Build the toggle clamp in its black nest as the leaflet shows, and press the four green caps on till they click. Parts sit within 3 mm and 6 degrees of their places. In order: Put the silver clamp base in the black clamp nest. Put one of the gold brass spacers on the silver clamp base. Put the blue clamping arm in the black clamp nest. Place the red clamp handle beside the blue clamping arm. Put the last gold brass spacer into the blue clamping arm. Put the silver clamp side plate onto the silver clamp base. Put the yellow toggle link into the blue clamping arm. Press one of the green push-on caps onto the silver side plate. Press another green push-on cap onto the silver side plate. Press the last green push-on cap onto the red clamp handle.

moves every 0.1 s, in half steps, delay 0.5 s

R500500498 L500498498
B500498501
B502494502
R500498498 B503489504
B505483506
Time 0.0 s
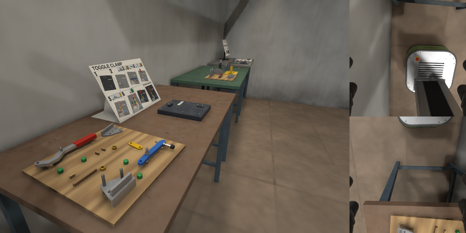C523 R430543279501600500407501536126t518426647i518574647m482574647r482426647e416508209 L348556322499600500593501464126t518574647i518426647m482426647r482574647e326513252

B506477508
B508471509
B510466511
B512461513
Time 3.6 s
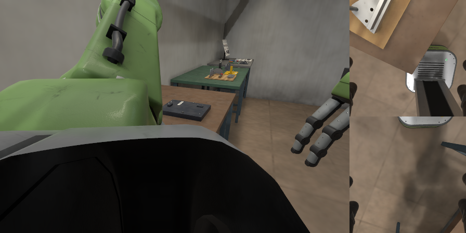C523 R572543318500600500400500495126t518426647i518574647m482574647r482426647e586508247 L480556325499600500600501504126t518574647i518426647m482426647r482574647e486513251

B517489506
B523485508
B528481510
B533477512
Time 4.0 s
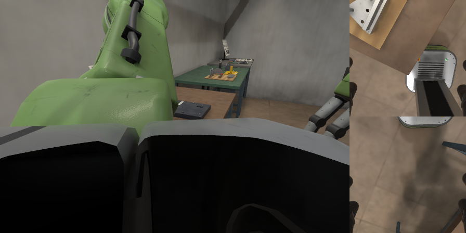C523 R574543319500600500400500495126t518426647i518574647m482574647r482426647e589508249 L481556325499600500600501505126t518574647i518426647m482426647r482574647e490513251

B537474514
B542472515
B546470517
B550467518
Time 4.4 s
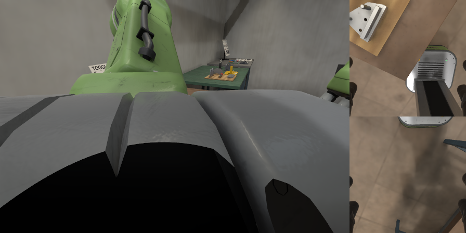C523 R576543327501600501400501493126t518426647i518574647m482574647r482426647e593508256 L484556331500600500600500507126t518574647i518426647m482426647r482574647e493513257

B553464519
B557462520
B559461521
B561460522
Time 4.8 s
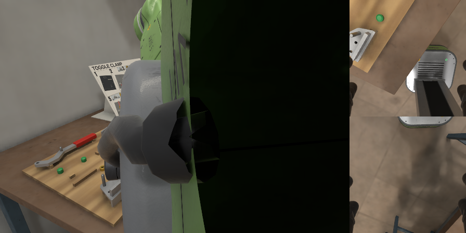C523 R583543345501600500401501489126t518426647i518574647m482574647r482426647e601508274 L490556346499600500599501511126t518574647i518426647m482426647r482574647e502513271

B561459522
B563458523
B563458523
B563459523
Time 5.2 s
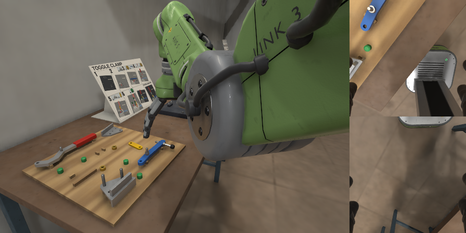C523 R590543371501600500401501483126t518426647i518574647m482574647r482426647e612508300 L497556367499600500599501517126t518574647i518426647m482426647r482574647e513513292

B562459522
B561460521
B559461521
B557462521
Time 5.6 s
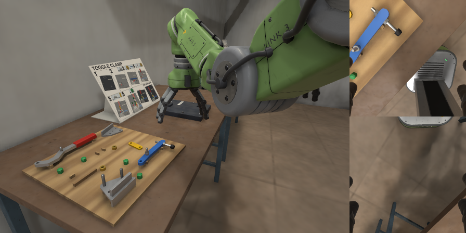C523 R596543402500600500403501476126t518426647i518574647m482574647r482426647e623508332 L504556391499600500597501523126t518574647i518426647m482426647r482574647e524513317

B554463520
B550466518
B547469517
B543471515
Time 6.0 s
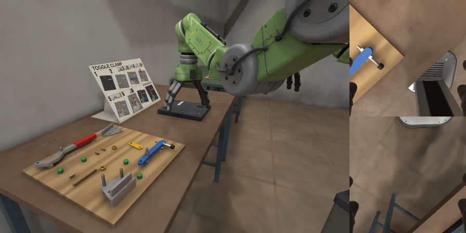C523 R600543432500600500405500470126t518426647i518574647m482574647r482426647e631508364 L509556415499600500596501529126t518574647i518426647m482426647r482574647e534513343

B539474514
B533477512
B528481510
B523484508
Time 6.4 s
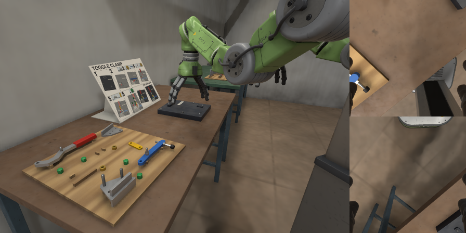C523 R602543458500600500406500465126t518426647i518574647m482574647r482426647e638508392 L513556436499600500594501535126t518574647i518426647m482426647r482574647e542513366

B518488507
B513491505
B507495503
hold
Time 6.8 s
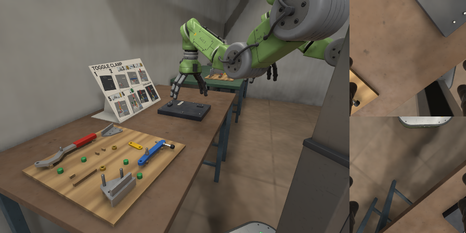C523 R603543477500600500408500461126t518426647i518574647m482574647r482426647e641508413 L514556451499600500592501538126t518574647i518426647m482426647r482574647e546513383

hold
hold
hold
hold
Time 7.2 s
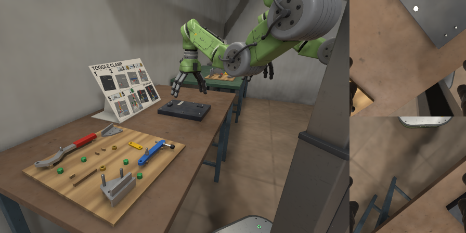C523 R603543485500600500408500460126t518426647i518574647m482574647r482426647e642508424 L514556458499600500592501540126t518574647i518426647m482426647r482574647e548513391

hold
hold
Le498508502
Lt500499500i500501500m500501500r500499500
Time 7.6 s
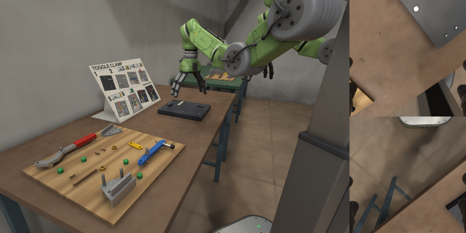C523 R603543484500600500409501460126t518426647i518574647m482574647r482426647e642508425 L514556457499600500592501540126t518574647i518426647m482426647r482574647e548513392

L498498494t500494500i500506500m500506500r500494500
R500500496500498500500 L494498492500502500500t500488500i500512500m500512500r500488500
R500502498 L491500488500504500500t500489500i500512500m500512500r500488500
R500504498502496502500 L487502485500506500500t500491500i500511500m500511500r500489500
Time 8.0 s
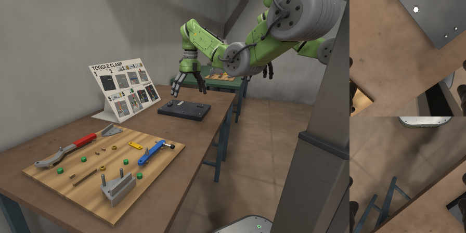C523 R603543485500600500409501460126t518426647i518574647m482574647r482426647e642508425 L514556458499600500592501540126t518574647i518426647m482426647r482574647e548513392

R500504498502494502500 L479502479500506500500t500494500i500511500m500511500r500489500
R502498498500500500500 L500498498500500500500t500495500i500511500m500511500r500489500
R502498498 L512498507t500495500i500511500m500511500r500489500
Lt500493500i500511500m500511500r500489500
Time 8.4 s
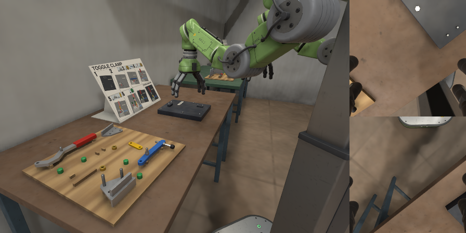C523 R603543484500600500409501459126t518426647i518574647m482574647r482426647e642508425 L513556457499600500592501539114t518565647i518435647m482435647r482565647e548514392

Lt500492500i500511500m500511500r500489500
Lt500491500i500512500m500512500r500488500
R500498498 Lt500491500i500512500m500512500r500488500
Lt500491500i500512500m500512500r500488500
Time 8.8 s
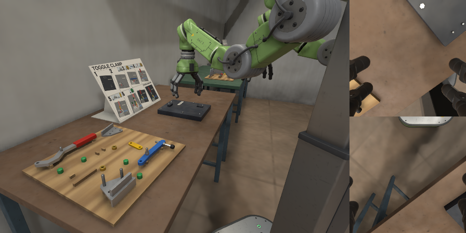C523 R603543484500600501409500458126t518426647i518574647m482574647r482426647e642509424 L512556455500600500593500537092t518556647i518448647m482448647r482552647e548514391

Lt500492500i500512500m500512500r500488500
Lt500490500i500513500m500513500r500487500
Lt500488500i500512500m500512500r500488500
Lt500488500i500506500m500506500r500494500
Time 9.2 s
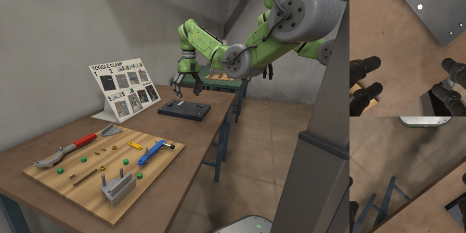C523 R603543485500600501409500458126t518426647i518574647m482574647r482426647e642509425 L512556456500600500593501538065t518545647i518463647m482463647r482537647e548514391

Lt500487500i500504500m500504500r500496500
Lt500497499i500505498m500505498r500495498
Lt500492497i500514495m500514495r500486495
Lt500496500i500501500m500501500r500499500
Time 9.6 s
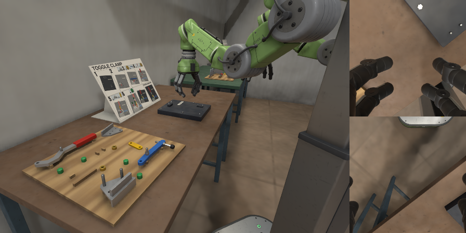C523 R602543484500600501409500458126t518426647i518574647m482574647r482426647e642509425 L512556456500600500593501538039t518533647i518478647m482478647r482522647e548514391

L500500502t500495499i500504499m500504499r500496499
L496502506t500502501i500493502m500493502r500507502
R500500498500498500500 L493504512t500499500
R500502498502496502500 L489506518t500499501e491496516
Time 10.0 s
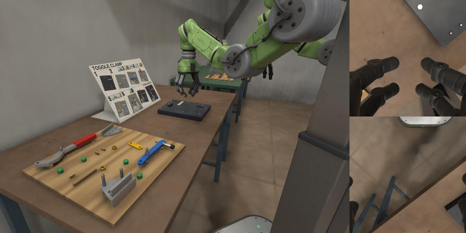C523 R603543484500600501409500458126t518426647i518574647m482574647r482426647e642509425 L512556456500600500593501538024t518523647i518483646m482483646r482517646e548514391

R500504498502494502500 L487510525e487494523
R500504498502494502500 L482514533e485500529
R498504498502494502500 L478516539
R498506498502492502500 L472516543
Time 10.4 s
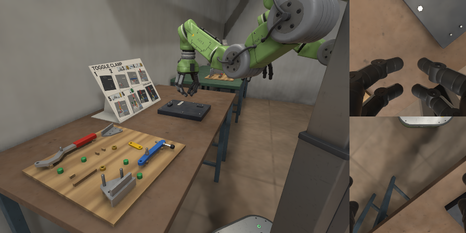C523 R603543484500600501409500458126t518426647i518574647m482574647r482426647e642509425 L512557457500600500593501538018t518519646i518486645m482486645r482514645e548514392

R498506498500490502500 L458516540502502500500
R498508496502490502500 L443518531502506502500
R498508496502490502500 L431516513502510502500
R496508496502488504500 L424514493502510502500
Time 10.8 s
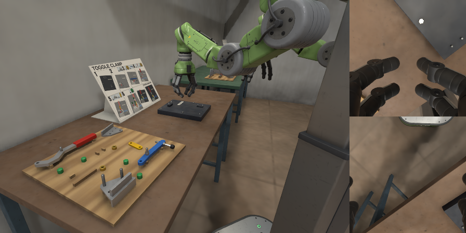C523 R602544484499600502411500454126t518426647i518574647m482574647r482426647e643510424 L508560463500600499593500538019t518518647i518482646m482482646r482518646e545514397

R496508496502486504500 L423510473502512500500
R496508496504486504500 L426506459502512502500
R496510496504486504500 L430500449502514502500
R498512498504486504500 L436498443500514502500
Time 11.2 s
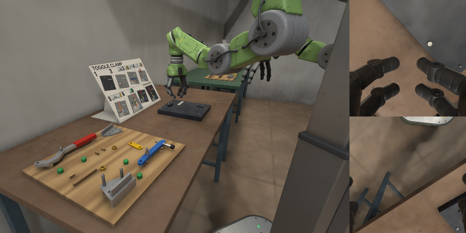C523 R601546484497600503414499448126t518426647i518574647m482574647r482426647e643512424 L498563471500600499594500535019t518518647i518482646m482482646r482518646e539514406

R498512498502486504500 L443498441500514502500
R496512498502484504500 L447502438500512502500
R496512498504484504500 L447502434500512502500
R496514496504484504500 L449498432498512502500
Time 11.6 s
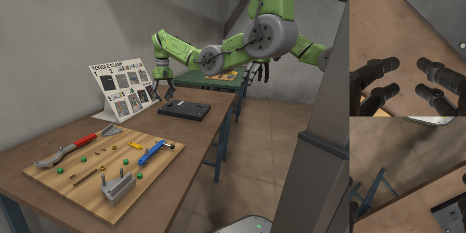C523 R600548484494600504420498440126t518426647i518574647m482574647r482426647e644515423 L482566465500600500596500527019t518518647i518482646m482482646r482518646e533515408

R494514496504482506500 L453496430498514500500
R494514498504482506500 L457498428500514500500
R496512498504482506500 L459500424500514502500
R496512498504482504500 L461500422500512502500
